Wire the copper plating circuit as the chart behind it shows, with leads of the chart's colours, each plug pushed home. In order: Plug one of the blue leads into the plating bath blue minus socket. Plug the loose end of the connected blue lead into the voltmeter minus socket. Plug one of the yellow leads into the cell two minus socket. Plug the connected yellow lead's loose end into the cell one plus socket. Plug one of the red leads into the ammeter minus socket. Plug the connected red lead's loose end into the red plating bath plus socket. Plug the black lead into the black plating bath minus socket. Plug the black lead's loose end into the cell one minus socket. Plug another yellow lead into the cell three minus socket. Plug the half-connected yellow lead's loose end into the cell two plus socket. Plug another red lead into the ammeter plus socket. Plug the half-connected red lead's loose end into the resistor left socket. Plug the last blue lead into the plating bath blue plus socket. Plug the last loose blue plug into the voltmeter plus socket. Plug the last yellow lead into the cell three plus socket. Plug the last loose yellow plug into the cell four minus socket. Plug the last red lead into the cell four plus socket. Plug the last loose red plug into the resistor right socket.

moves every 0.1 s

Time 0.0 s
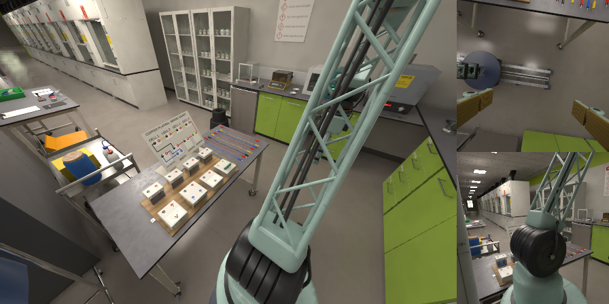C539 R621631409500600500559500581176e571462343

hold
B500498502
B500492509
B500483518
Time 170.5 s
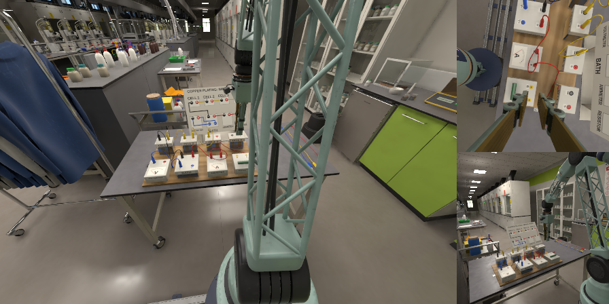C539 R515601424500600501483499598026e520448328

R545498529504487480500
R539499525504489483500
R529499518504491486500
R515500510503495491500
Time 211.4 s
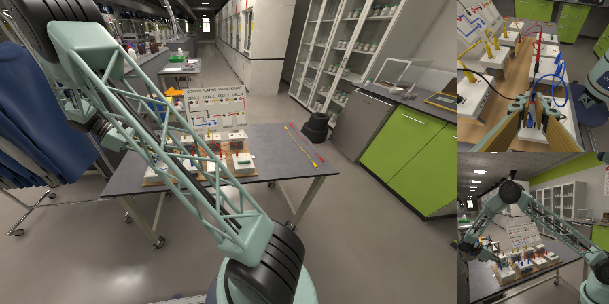C539 R404635407571569511514501401012e418499348

R500509499
R500511499500500501500
R500510500
R500511500
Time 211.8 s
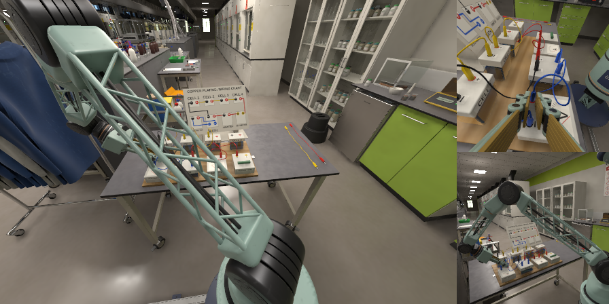C539 R404637407572569511514501401012e416500349

R500511500
hold
R500507500
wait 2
R500504500
R500500500500500502513
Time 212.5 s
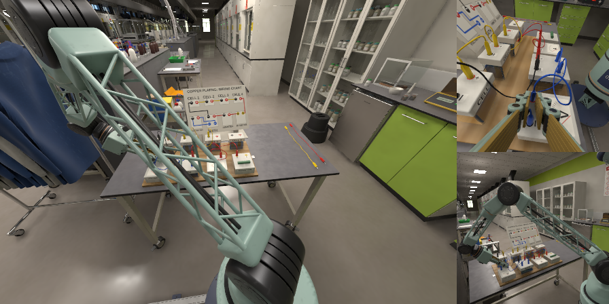C539 R404638407572568511514501401012e416501349

hold
hold
R500500500
hold
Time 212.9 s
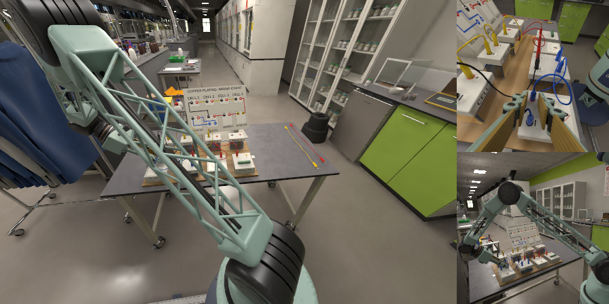C539 R404638407571569511514502401026e417500348

hold
R499499500
R497496499
R493493499
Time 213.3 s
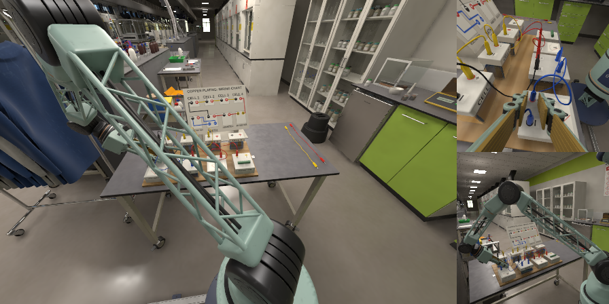C539 R404637407571570511514502401026e417500348

R486486498
R480480497
R477470496500498501500
R477463496499497503500
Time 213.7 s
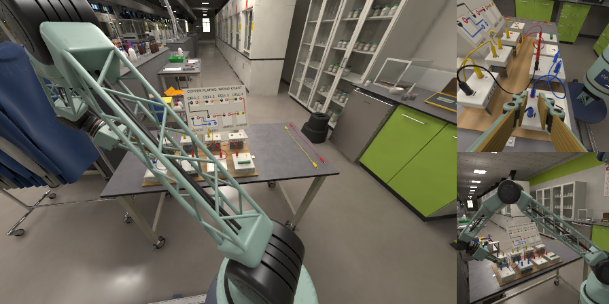C539 R396629405570570512515501401026e417498345

R482453497499495506500
R489447499498493509500
R505452500498491511500
R518461502497490512500
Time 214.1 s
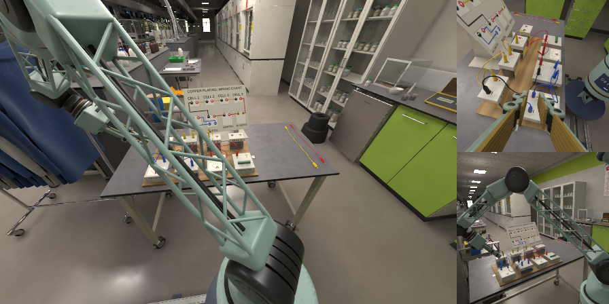C539 R392609405560578517525501403026e428483337

R533474502496490512500
R544485503496491512500
R554493504495491512500
R560496504495490512500
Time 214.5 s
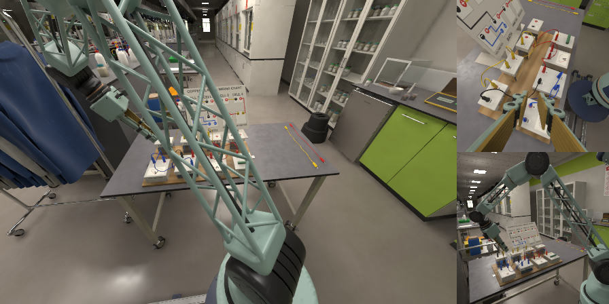C539 R410601406543588519539501408026e454464330

R564498504494490512500
R564499503494490511500
R561499504494490510500
R557499503494491509500
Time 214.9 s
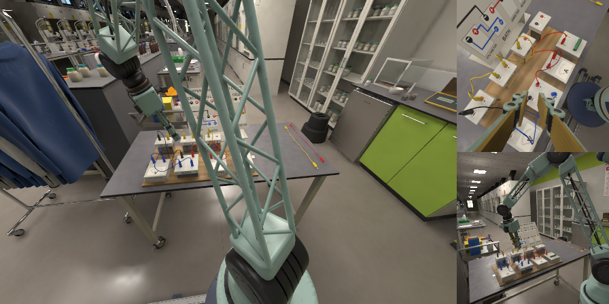C539 R436601408524596517553502415026e481451323

R554499503493492508500
R551499503493492507500
R548499504494492507500
R547499503494493506500
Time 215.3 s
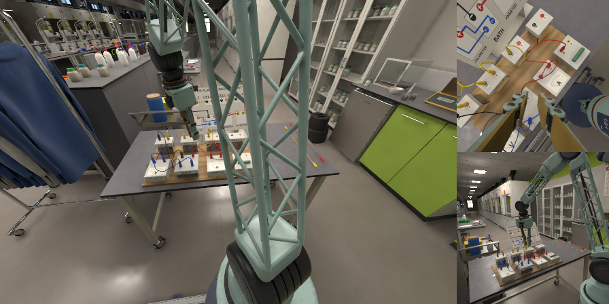C539 R456600409511599511562502421026e499447319

R547500503494493505500
R546500503494493505500
R546500503494492505500
R547500503493492504500
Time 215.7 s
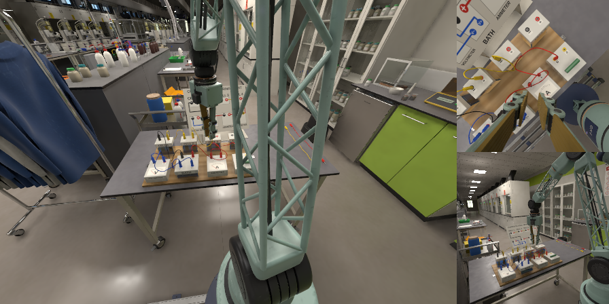C539 R479600411498600502571503430026e509446319

R549500502493492504500
R550500503492492504500
R551500503492492504500
R553501504491491504500
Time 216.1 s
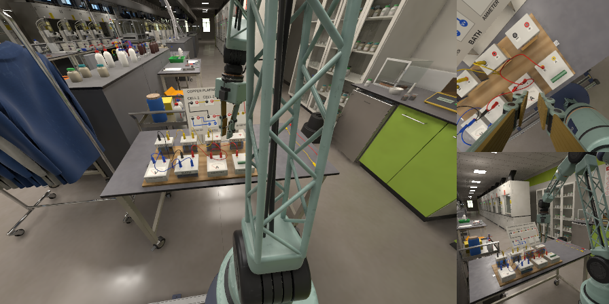C539 R497600412490599492578503437026e518447325

R557500503490490504500
R560500504489490504500
R563500504488489504500
R565502504488489503500
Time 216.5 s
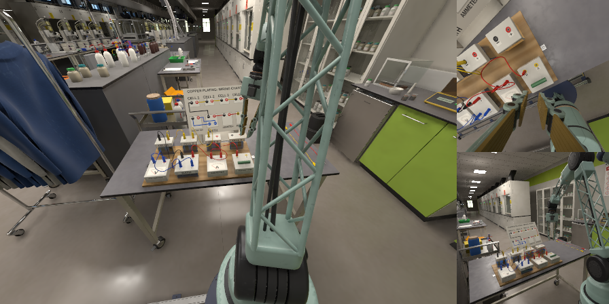C539 R525599414481595475587504450026e529452339

R565505505487489503500
R564509504487488502500
R563515504487488502500
R562518503486488501500
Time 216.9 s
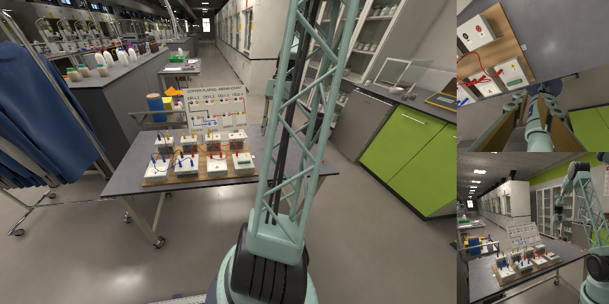C539 R552603416480588457593504464026e544463358

R563522504486488501500
R561524504486488501500
R562524504486487500500
R562525505486487499500
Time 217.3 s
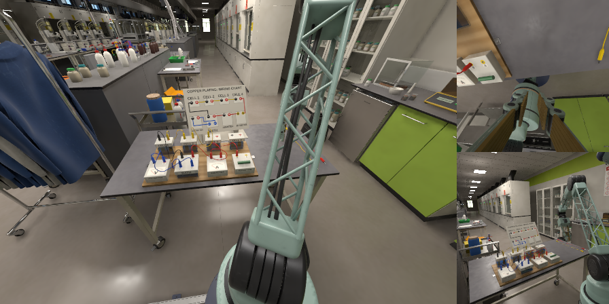C539 R579612417484577438598503479026e559480378

R561524504486487499500
R561523504486487499500
R562524504486487498500
R560524504487487497500
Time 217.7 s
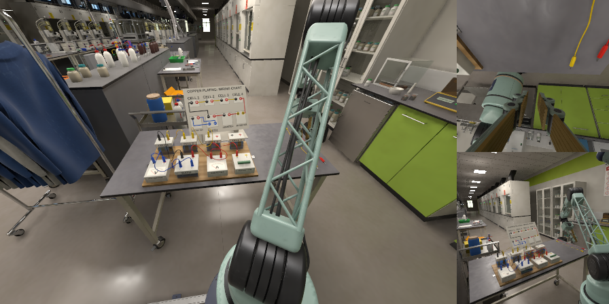C539 R605621419493564423600503494026e572501395

R557525504487487497500
R544520504490489497500
R523512503494493497500
hold
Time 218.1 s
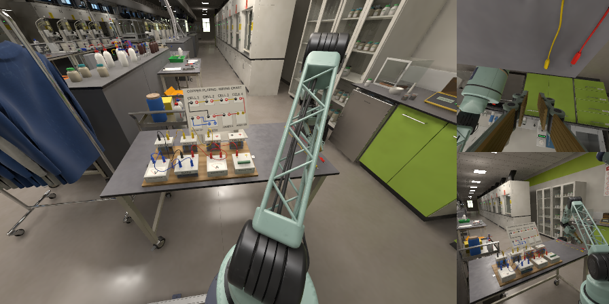C539 R623629420503553415600503505026e580518404

hold
hold
hold
R511513502498498499500
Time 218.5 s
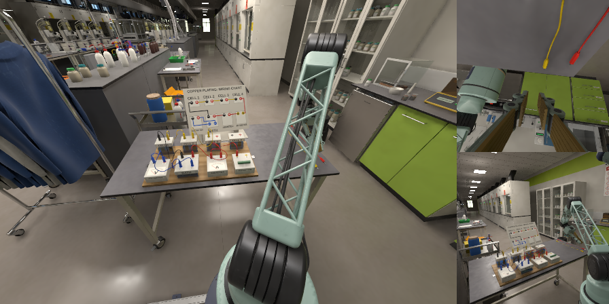C539 R623629420506552415600501507026e579517404

R520526502496496499500
R517533502
R507528500498498499500
R502521500
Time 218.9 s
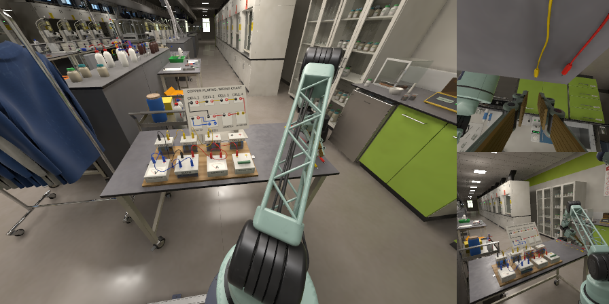C539 R629640421509548413599500510026e583528409

R500514500
R500505500
hold
hold
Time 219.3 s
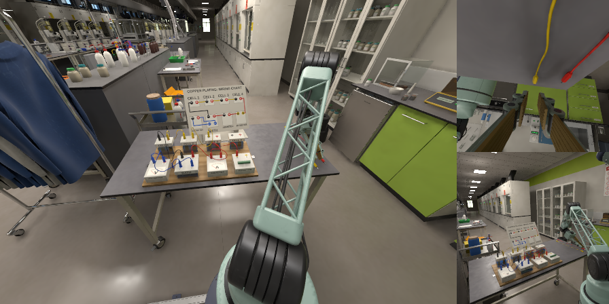C539 R629644421510548413599500511026e583530411

R500500500
R500501500
R500503500
R500507499501500500500
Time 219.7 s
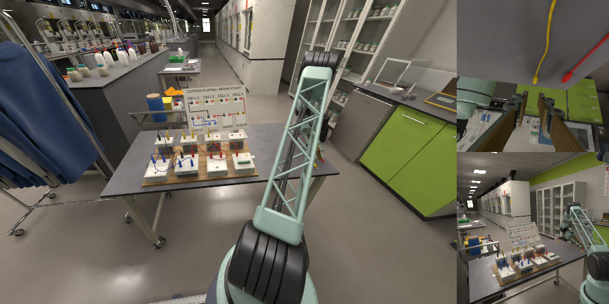C539 R629645421510548413599500511026e583530411

R500513498
R500518498502500500500
R500518499
R500515499
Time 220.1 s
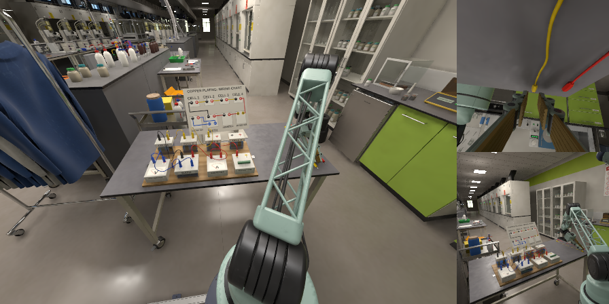C539 R629650420510550414599500511026e584532411

R500511500
R500506500
hold
hold
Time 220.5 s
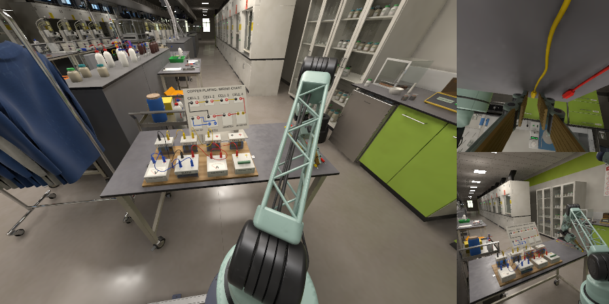C539 R629654420510550414599500511026e584534412

R500500500501500500474
hold
hold
hold
hold
